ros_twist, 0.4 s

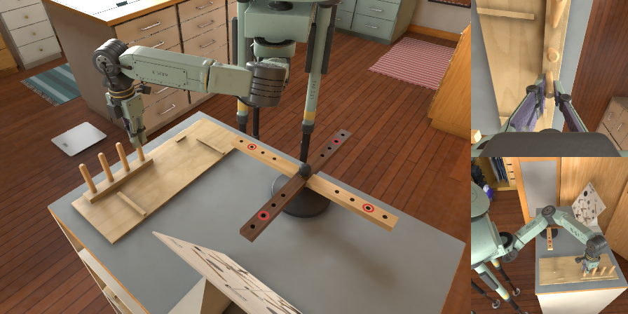R 612 -322 110, 0 0 -100, -33 -94 1, 13. Base. Camera 1224 161 685, -71 -22 -67, -27 96 -2

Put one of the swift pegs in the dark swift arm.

twist: {linear: {x: -0.004, y: 0.014, z: 0.072}, angular: {x: 0.00, y: 0.00, z: 0.02}}
gripper: {position: 0.008}
cmd_vel: {linear: {x: 0.000, y: 0.000}, angular: {z: 0.000}}
